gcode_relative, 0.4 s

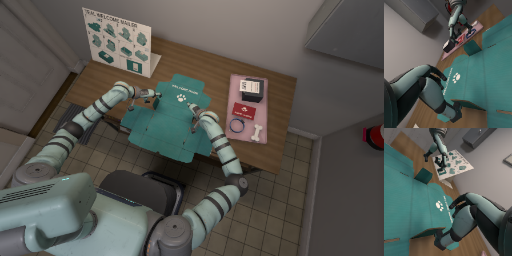R 576 -111 908, 15 15 -98, 64 74 22, 38, tips 13 5 96, 12 74 97, 5 36 62. L 578 111 908, 15 -15 -98, -63 75 -21, 38, tips 13 -4 96, 13 -74 97, 5 -37 62. Base. Camera 201 -231 1797, 31 10 -95, 33 -94 1

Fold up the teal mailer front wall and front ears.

T1 G91 G1 X-47.1 Y-4.5 Z8.3 A-6.0 B4.9 C12.6 S37.9
T2 G91 G1 X-46.8 Y5.5 Z8.5 A6.0 B5.2 C-12.6 S38.3
